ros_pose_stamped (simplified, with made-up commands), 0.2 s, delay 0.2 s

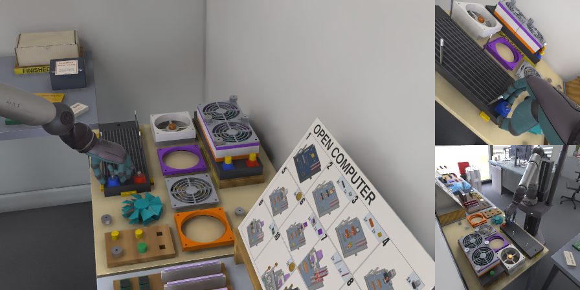R 459 84 46, -1 0 -100, 100 -2 -1, 34, tips 15 22 124, 24 71 126, 6 71 126, -10 40 65, -21 38 57. Base. Camera 245 -1001 848, 36 76 -54, 91 -41 2
pose: {position: {x: 0.4593, y: 0.0845, z: 0.0464}, orientation: {x: -0.713, y: -0.701, z: 0.002, w: 0.005}}
gripper: {position: 0.0338}
thumb: {thumb_x: 0.0150, thumb_y: 0.0223, thumb_z: 0.1241}
index: {index_x: 0.0240, index_y: 0.0712, index_z: 0.1258}
middle: {middle_x: 0.0058, middle_y: 0.0710, middle_z: 0.1256}
ring: {ring_x: -0.0098, ring_y: 0.0402, ring_z: 0.0649}
little: {little_x: -0.0211, little_y: 0.0381, little_z: 0.0571}
base: {forward: 0.0000, left: 0.0000, turn_left: 0.000}

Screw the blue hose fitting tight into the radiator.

pose: {position: {x: 0.4593, y: 0.0830, z: 0.0469}, orientation: {x: -0.583, y: -0.812, z: 0.002, w: 0.001}}
gripper: {position: 0.0339}
thumb: {thumb_x: 0.0152, thumb_y: 0.0224, thumb_z: 0.1241}
middle: {middle_x: 0.0058, middle_y: 0.0708, middle_z: 0.1255}
ring: {ring_x: -0.0099, ring_y: 0.0400, ring_z: 0.0660}
little: {little_x: -0.0208, little_y: 0.0382, little_z: 0.0588}
base: {forward: -0.0002, left: -0.0001, turn_left: 0.000}
